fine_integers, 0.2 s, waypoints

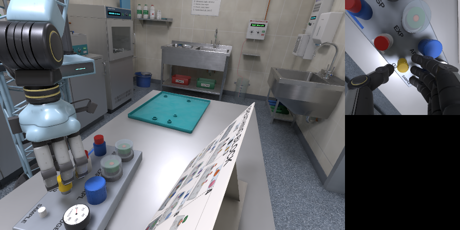R 769 -224 107, 5 -1 -100, 99 -16 6, 38, tips 0 -32 176, 30 29 178, 0 29 178, -30 29 178. Base. Camera 1180 -348 439, -55 72 -43, 77 63 6
76902,-22431,10652,23622,20040,527,3767,0,-3181,17593,3034,2855,17784,0,2916,17823,-3034,2874,17765,0,0,0

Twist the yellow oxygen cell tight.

76859,-22699,10629,19058,24534,658,3735,0,-3249,17535,3034,2829,17794,0,2954,17830,-3034,2858,17764,7,1,1
